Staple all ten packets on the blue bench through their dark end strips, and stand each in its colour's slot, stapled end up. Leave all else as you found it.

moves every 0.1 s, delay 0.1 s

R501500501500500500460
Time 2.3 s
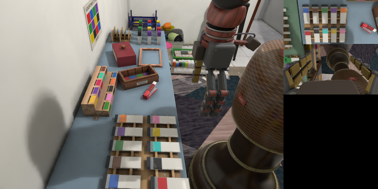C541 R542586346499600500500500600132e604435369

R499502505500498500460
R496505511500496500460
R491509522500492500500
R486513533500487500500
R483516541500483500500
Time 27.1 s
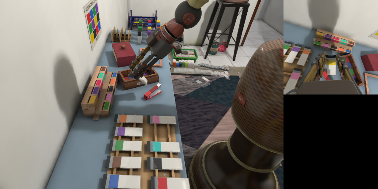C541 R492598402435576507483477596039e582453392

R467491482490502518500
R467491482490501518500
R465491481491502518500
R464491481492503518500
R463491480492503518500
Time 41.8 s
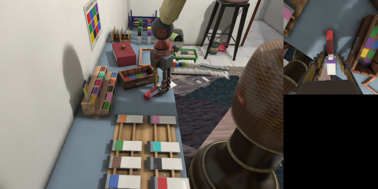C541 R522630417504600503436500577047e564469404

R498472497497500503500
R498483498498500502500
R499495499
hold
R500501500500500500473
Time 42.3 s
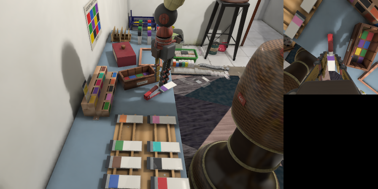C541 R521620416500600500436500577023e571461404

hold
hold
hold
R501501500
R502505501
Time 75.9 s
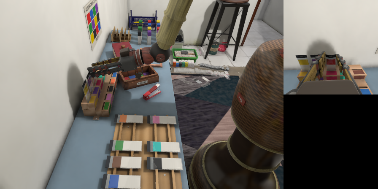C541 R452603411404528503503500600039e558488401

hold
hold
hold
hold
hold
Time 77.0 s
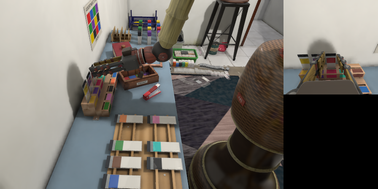C541 R455601411404528503503500600044e560485401

R530502469500501484500
R527507465500501481500
R525509464499500480500
R525509464499498480500
R525508465498497480500
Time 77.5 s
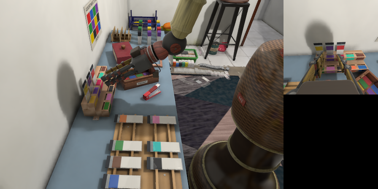C541 R470603396416554504504499600048e567470390

R525508466497497480500
R524509466497498480500
R523509466497498480500
R523509466497498479500
R523509466497499479500
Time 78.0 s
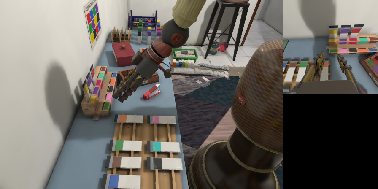C541 R482607377440580498501503600048e572460381

R523509465498500480500
R523510465499500480500
R524511463501500480500
R524510462501500480500
R525511463502500480500
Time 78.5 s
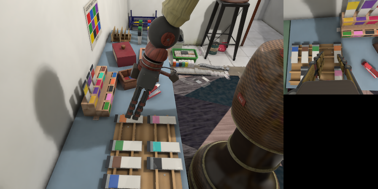C541 R494612359472596496502505600048e570459371

R524511463503500480500
R523513465502500480500
R521516468501500482500
R515519479500500488500
R508518490499500494500
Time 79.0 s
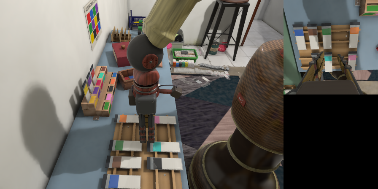C541 R506619340507600500503500600048e563468359

R504511498
R501504500
hold
hold
R501505501
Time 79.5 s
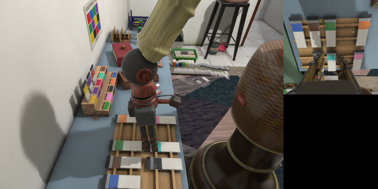C541 R507624337512599500503500600048e560472357

R501510502
R501514503
R500514502500501500500
R500512502
R501509501
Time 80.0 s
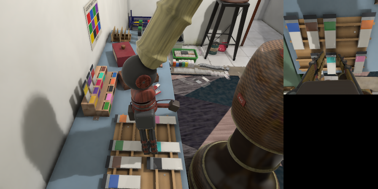C541 R507629337512599499503500600048e558476357

hold
hold
R501501501
R501501501500500500491
hold
hold
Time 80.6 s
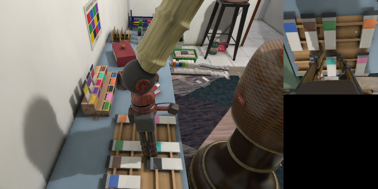C541 R507631337512599499504500600048e557478356

hold
hold
hold
hold
hold
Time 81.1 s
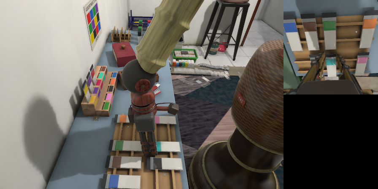C541 R507631337513599499504500600040e557478357

R501493502
R502486505500499500500
R504480517500495501500
R509481532500492501500
R512485544500490501500
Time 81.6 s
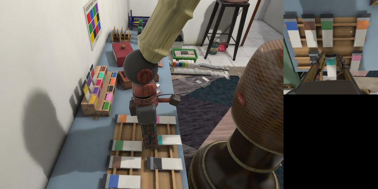C541 R509625342512599500499500600040e560473359

R513492550500488500500
R514496552500487500500
R513496551500488501500
R514496551500488501500
R514496551500487501500
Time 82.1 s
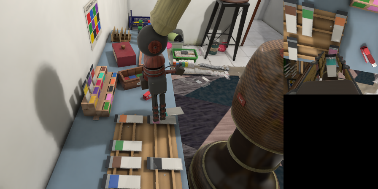C541 R515620368510600501478501598040e564464373

R514495551500487501500
R514495551501488500500
R514496551501488500500
R513496551500487501500
R514496552500487501500
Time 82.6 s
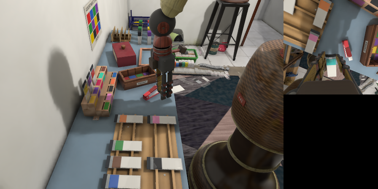C541 R523618395508600503456501590040e569459388

R514496552501488501500
R513500550501488501500
R512505546500489500500
R507519532500492500500
R502531517501495500500
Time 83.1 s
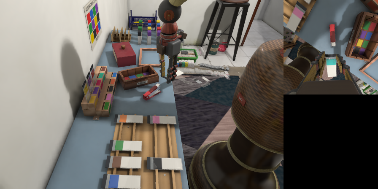C541 R529618421506600503438501578040e574457404

R501532505
R500523500
R501511499
hold
hold
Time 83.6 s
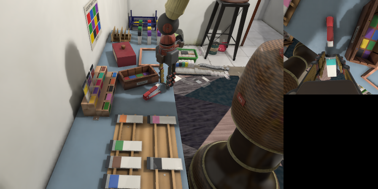C541 R529629423506600504436501576040e568466408

R501501499
hold
hold
R500501499
hold
hold
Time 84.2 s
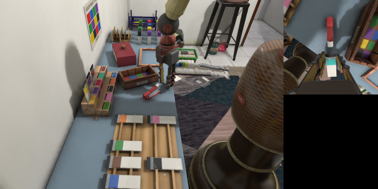C541 R529629423506600504436500576040e567466408

hold
R497502497
R492502493
R488503489
R487504488
R489505490
